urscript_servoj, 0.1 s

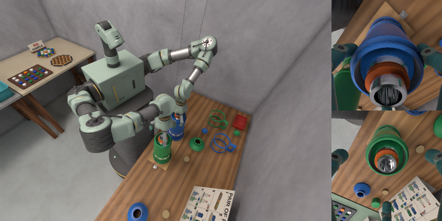R joints 113 14 -103 110 -98 91 -136, 403 -1 314, 0 0 -100, 94 35 0, 127, tips 0 -72 147, 62 36 147, -61 36 147. L joints -58 143 44 136 -107 65 157, 352 195 221, 0 1 -100, 6 100 1, 98, tips 0 57 147, 49 -28 147, -49 -28 146. Torso joints 428. Base. Camera 683 -312 1025, -42 47 -78, 71 70 4
servoj([1.9712, 0.2399, -1.7927, 1.9176, -1.7147, 1.5926, -2.3787]) # right
rq_move(27) # right
set_thumb([0.000, -0.072, 0.147]) # right
set_index([0.062, 0.036, 0.147]) # right
set_middle([-0.061, 0.036, 0.147]) # right
servoj([-1.0083, 2.5029, 0.7735, 2.3716, -1.8601, 1.1424, 2.7456]) # left
rq_move(80) # left
set_thumb([0.000, 0.057, 0.147]) # left
set_index([0.049, -0.028, 0.147]) # left
set_middle([-0.049, -0.028, 0.146]) # left
set_torso([0.428])
set_base([0.000, 0.000, 0.0000])

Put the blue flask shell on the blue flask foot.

servoj([1.9638, 0.2258, -1.8091, 1.9153, -1.7160, 1.5689, -2.6146]) # right
rq_move(28) # right
set_middle([-0.062, 0.036, 0.147]) # right
rq_move(106) # left
set_thumb([0.000, 0.028, 0.143]) # left
set_index([0.005, -0.008, 0.135]) # left
set_middle([-0.004, -0.007, 0.134]) # left
set_base([0.000, 0.000, -0.0002])
